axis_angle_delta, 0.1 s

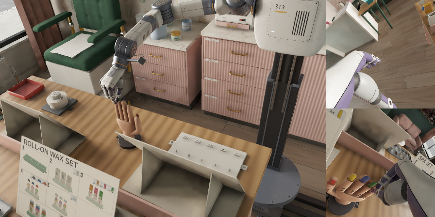R 580 -550 218, 10 0 -100, 98 -15 10, 0, tips 15 39 124, 17 52 125, 6 45 63, -10 43 56, -22 42 51. L 450 250 431, 0 0 -100, -94 -34 0, 96, tips 15 12 123, 21 -106 124, 4 -106 125, -13 -107 122, -28 -104 102. Base. Camera 1269 137 913, -65 -43 -62, -50 86 -8

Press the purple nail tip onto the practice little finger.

right position: 0.0 0.0 -0.4; thumb: 0.2 1.4 -0.5; index: 0.2 -1.2 -0.5; middle: 0.0 -0.1 0.0; ring: 0.0 -0.1 0.0; little: 0.0 0.0 0.0
left position: 0.0 0.0 0.0
base: 0.0 0.0 0.0
